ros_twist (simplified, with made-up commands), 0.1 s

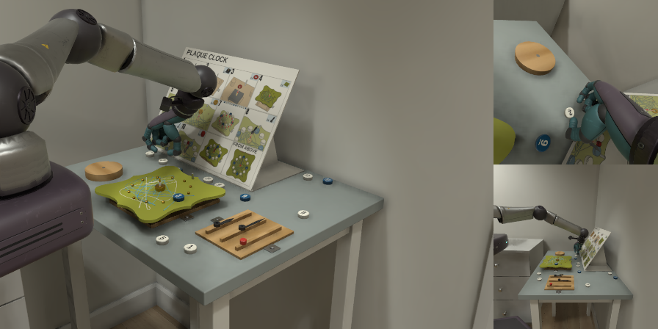R 644 283 22, 0 0 -100, -10 100 0, 20, tips 16 23 106, 17 72 108, 6 44 74, -10 40 66, -22 40 59. Base. Camera -263 -646 507, 75 55 -37, 59 -81 2

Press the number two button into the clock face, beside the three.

twist: {linear: {x: 0.001, y: -0.002, z: -0.041}, angular: {x: 0.00, y: 0.00, z: 0.00}}
gripper: {position: 0.020}
thumb: {thumb_x: 0.000, thumb_y: 0.000, thumb_z: 0.000}
index: {index_x: 0.000, index_y: 0.000, index_z: 0.000}
middle: {middle_x: 0.000, middle_y: 0.000, middle_z: 0.000}
ring: {ring_x: 0.000, ring_y: 0.000, ring_z: 0.000}
little: {little_x: 0.000, little_y: 0.000, little_z: 0.000}
cmd_vel: {linear: {x: 0.000, y: 0.000}, angular: {z: 0.00}}
